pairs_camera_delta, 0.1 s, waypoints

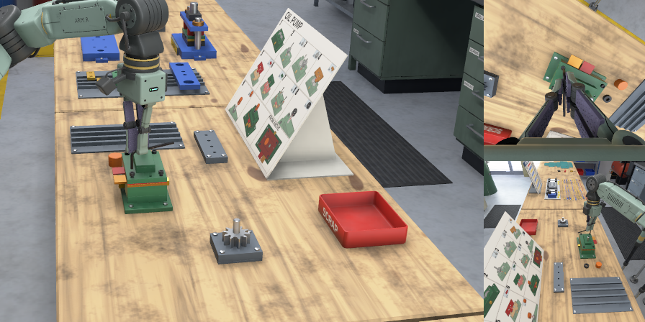R -189 -31 1412, -7 91 41, -62 -36 70, 4. Base. Camera 668, 4 -92 -40

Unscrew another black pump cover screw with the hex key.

position x=-10 y=-48 z=+41 rotation rx=-0.5 ry=+13.6 rz=+5.9 grip=-4 | base forward=+0 left=+0 turn_left=+0.0
